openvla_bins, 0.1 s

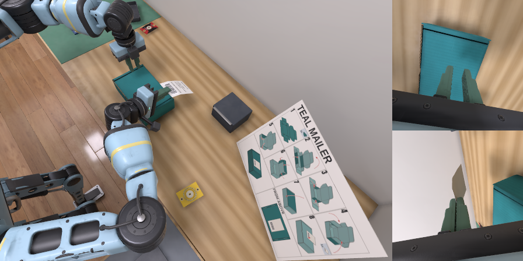R -106 -140 732, 59 -51 63, -29 59 75, 0. L -243 -252 811, -5 44 90, 78 -54 31, 18. Base. Camera 769, 5 -44 -89

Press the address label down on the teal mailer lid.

107 122 128 128 128 128 0 131 126 129 128 128 128 42 128 128 128
